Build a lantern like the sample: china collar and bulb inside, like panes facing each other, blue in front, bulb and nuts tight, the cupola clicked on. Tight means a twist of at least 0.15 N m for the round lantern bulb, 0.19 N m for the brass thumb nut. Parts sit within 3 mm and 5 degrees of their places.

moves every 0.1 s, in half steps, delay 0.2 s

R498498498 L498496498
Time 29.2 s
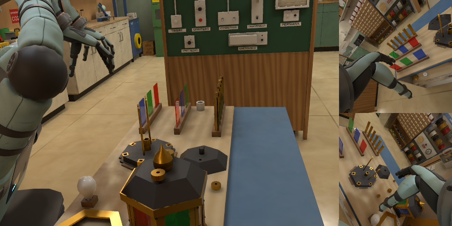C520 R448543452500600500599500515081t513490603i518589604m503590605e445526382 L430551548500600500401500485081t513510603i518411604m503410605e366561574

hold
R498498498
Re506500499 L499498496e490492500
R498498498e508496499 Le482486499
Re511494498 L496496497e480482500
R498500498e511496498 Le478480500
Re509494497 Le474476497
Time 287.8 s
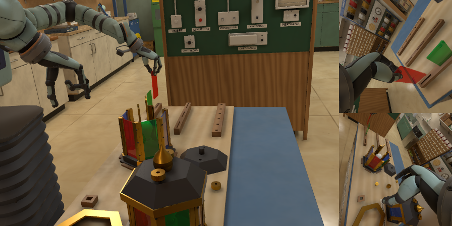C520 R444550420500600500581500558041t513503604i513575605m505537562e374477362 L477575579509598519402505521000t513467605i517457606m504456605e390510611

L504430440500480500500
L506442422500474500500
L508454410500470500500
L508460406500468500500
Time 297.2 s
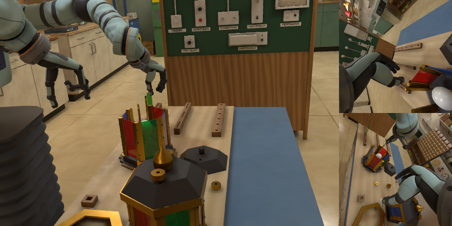C520 R444550419500600500581500558041t513503604i513575605m505537562e373477362 L484569495490597520427506432021t513477604i518445605m504444605e432506529

L482498576504534504500e494500600
L484502574504534502500e488506596
L484506574504532502500
L482508574504532504500
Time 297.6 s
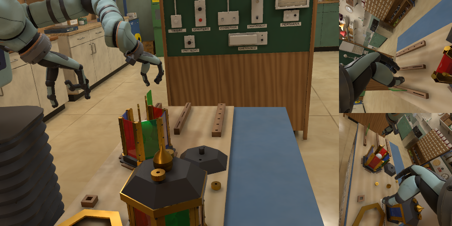C520 R444550419500600500581500558041t513503604i513575605m505537562e373477362 L480568512494597525412506453021t513477604i518445605m504444605e432502552

L482512574504534504500
L484514574504534502500
L482516574504532500500
L482520574504532500500
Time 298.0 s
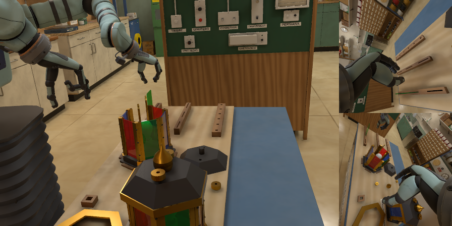C520 R444550419500600500581500558041t513503604i513575605m505537562e373477362 L477570527499596529403506478021t513477604i518445605m504444605e427504572

L484524574504534502500
L484530574504534502500
L482538572502532500500
L484548560502526500500
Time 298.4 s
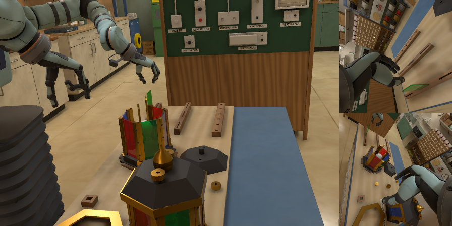C520 R444550420500600500581500558041t513503604i513575605m505537562e373477362 L474576544506595531400505503021t513477604i518445605m504444605e416507591

L490554540502518500500
L494550520500510500500
L498542506
L498528500
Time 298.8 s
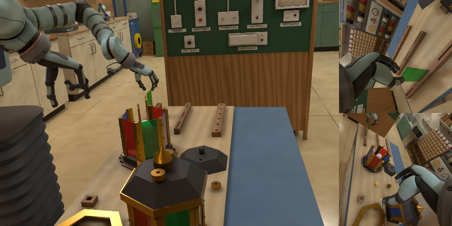C520 R444550420500600500581500558041t513503604i513575605m505537562e373477362 L472587555511594531402505521021t513477604i518445605m504444605e406512601

hold
hold
hold
hold
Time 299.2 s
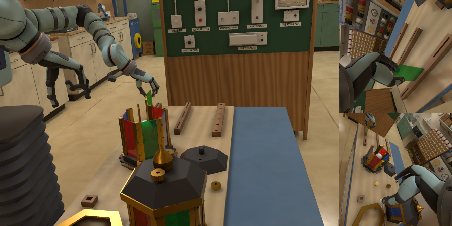C520 R444550420500600500581500558041t513503604i513575605m505537562e374477362 L472592555512594531402505522021t513477604i518445605m504444605e406516601

hold
L500498498
hold
hold
L498496500
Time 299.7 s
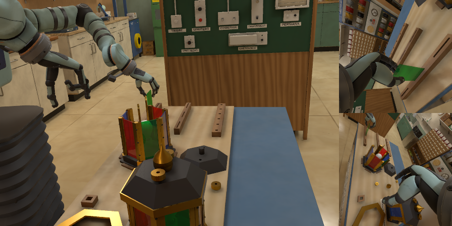C520 R444550420500600500581500558041t513503604i513575605m505537562e374477362 L472592555512594531402505521021t513477604i518445605m504444605e406516601

hold
Lt500498500i500502500m500503500
Lt500496500i500505500m500505500
L498498498500498500500t500496500m500505500
Lt500496500i500505500m500505500
Lt500496500i500505500m500505500
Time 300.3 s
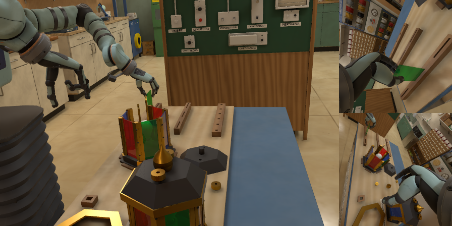C520 R444550420500600500581500558041t513503604i513575605m505537562e374477362 L472592555512594531402505521015t513475604i518448605m504448605e406516601

Li500505500m500505500
Lt499496500i500505500m500505500
Lt499496500i500506500m500505500
Lt500496500m500504500
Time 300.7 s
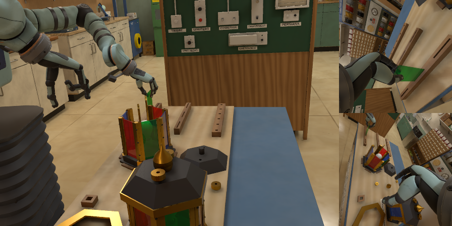C520 R444550420500600500581500558041t513503604i513575605m505537562e374477362 L472592555511594531402505521005t513471604i518453606m504453605e407516600

Lt500499500i500502499m500501499
Lt501494498i500504498m500502498
Lt501489496i499506497m500503498
Lt502485494i499506496m500504498
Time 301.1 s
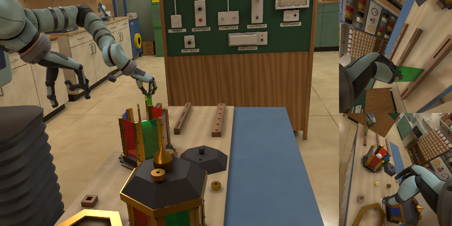C520 R444550420500600500581500558041t513503604i513575605m505537562e374477362 L472592554511594531402505521000t513470605i518457606m504456605e407516600

Li499506497
Lt502485495i500509497m500505499
L496494500t501486495m500505498
L496482500i499510496e502486498
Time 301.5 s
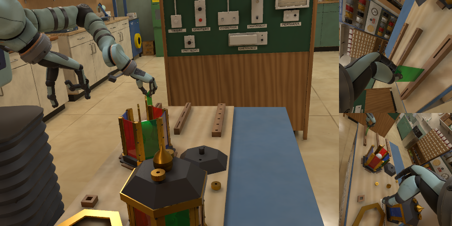C520 R444550420500600500581500558041t513503604i513575605m505537562e374477362 L472592555511594531402505521000t513468604i517457605m503457605e407516600

L498468500
L500460500
L498456496
L496446482500508500500
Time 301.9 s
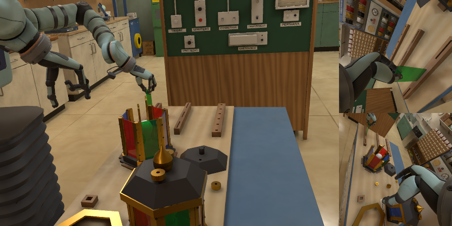C520 R444550420500600500581500558041t513503604i513575605m505537562e373478362 L472588555511594531402505521000t512468604i517458605m503457605e406513601

L496436464500518500500
L496436446500526500500
L494438432500532500500
L494444424500536500500
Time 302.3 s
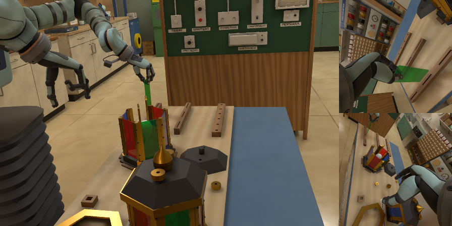C520 R444550420500600500581500558041t513503604i513575605m505537562e373477362 L472576549514594530405505529000t512468604i517457605m503457605e405508601

L494450424500536500500e518474478
L494452426500536500500
L494456426500536500500
L494460428498534500500
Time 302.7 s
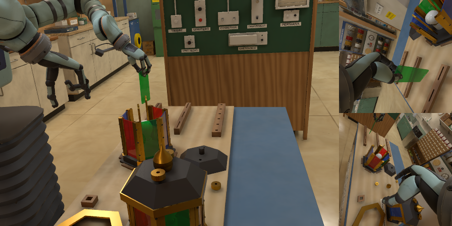C520 R444550420500600500581500558041t513503604i513575605m505537562e373477362 L471565532522594525416505554000t512468604i517457605m503457605e408502597

L496462428498534500500
L496464426500536500500
L494466426500536500500
L494470428498536500500
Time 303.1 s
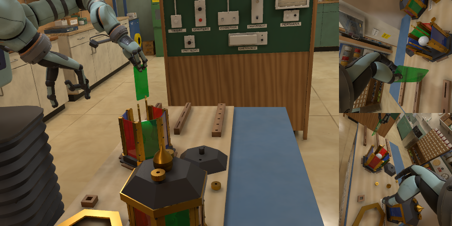C520 R444550420500600500581500558041t513503604i513575605m505537562e373477362 L471557516528594519433505574000t512468604i517457605m503457605e413499592

L494474428498536500500
L496478430500534500500
L496488438500532500500e524498460
L496508460498520500500
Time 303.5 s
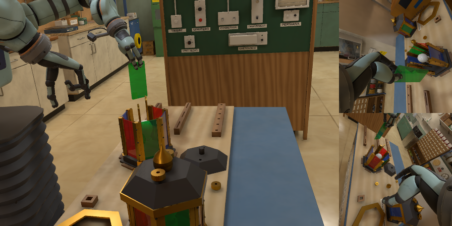C520 R444550419500600500581500558041t513503604i513575605m505537562e373477362 L470551499531594511456505589000t512468604i517457605m503457605e418497584

L496524484498508500500
L496518498
L498504502
hold
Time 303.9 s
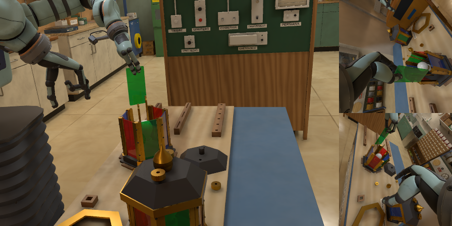C520 R444550419500600500581500558041t513503604i513575605m505537562e373477362 L470554491532594507467504594000t512468604i517457605m503457605e422498578

hold
L498498502500504498500
L498500502500506498500
L498500504500508500500
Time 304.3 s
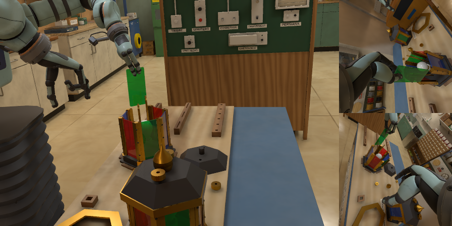C520 R444550419500600500581500558041t513503604i513575605m505537562e373477362 L470554491532594506468505595000t512468604i517457605m503457605e423499578

L498500504500508500500
L498500504500506500500
L498500502500506500500
hold
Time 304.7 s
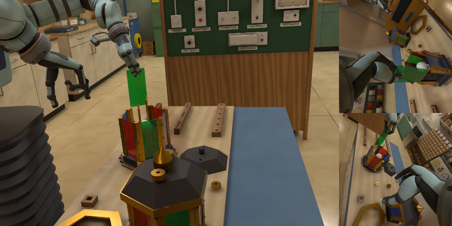C520 R444550419500600500581500558041t513503604i513575605m505537562e373477362 L470555492533594504473505596000t512468604i517457605m503457605e422500579

hold
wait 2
L496498502
L496498504
hold
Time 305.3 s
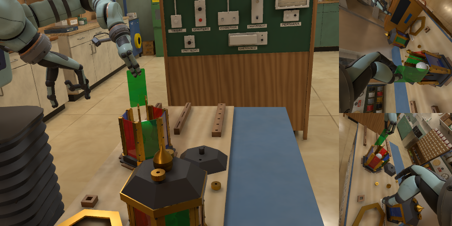C520 R444550419500600500581500558041t513503604i513575605m505537562e373477362 L470555492533594504475505597000t512468604i517457605m503457605e422500579

Lt500486494
hold
hold
L496496500
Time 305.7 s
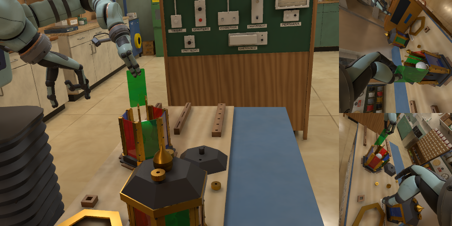C520 R444550419500600500581500558041t513503604i513575605m505537562e373477362 L470555492533594504475505597000t512468604i517457605m503457605e422500579

L496496498
L498500498
L498504500
L498506502
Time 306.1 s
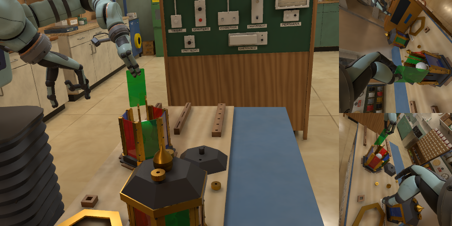C520 R444550419500600500581500558041t513503604i513575605m505537562e373477362 L470555492533594504475505597000t512468604i517458605m503457605e422500579

L496508502
L496508502
L498506502
L498506500
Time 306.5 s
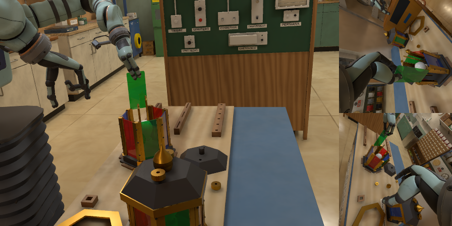C520 R444550419500600500581500558041t513503604i513575605m505537562e373477362 L470557492533594504475505597000t512468604i517458605m503457605e423501579

L498508500
L498506502
hold
hold
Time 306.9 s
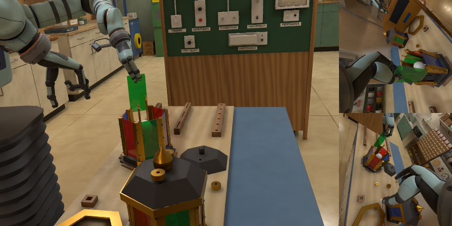C520 R444550419500600500581500558041t513503604i513575605m505537562e373477362 L470560492533594504475505597000t512468604i517458605m503457605e423503579

hold
L496514500
L496532502
L496540502
L496542502
